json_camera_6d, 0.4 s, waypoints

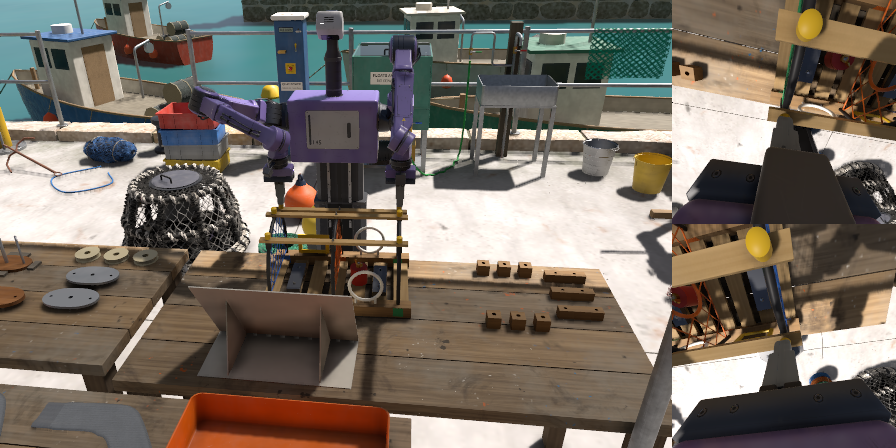R -185 -81 1818, 3 90 44, -99 -2 10, 0. L 210 -72 1779, 2 90 44, -99 -3 11, 0. Base. Camera 1033, -2 -89 -46
{"right": {"position": [-0.185, -0.081, 1.818], "rotation": [-0.101, 0.444, -0.890, -0.995, -0.021, 0.102], "gripper": 0.000}, "left": {"position": [0.210, -0.072, 1.779], "rotation": [-0.108, 0.444, -0.889, -0.994, -0.027, 0.107], "gripper": 0.000}, "base": [0.000, 0.000, 0.000]}

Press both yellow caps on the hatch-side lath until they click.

{"right": {"position": [-0.186, -0.085, 1.812], "rotation": [-0.100, 0.463, -0.881, -0.995, -0.025, 0.100], "gripper": 0.000}, "left": {"position": [0.210, -0.076, 1.774], "rotation": [-0.109, 0.462, -0.880, -0.994, -0.029, 0.107], "gripper": 0.000}, "base": [0.000, 0.000, 0.000]}
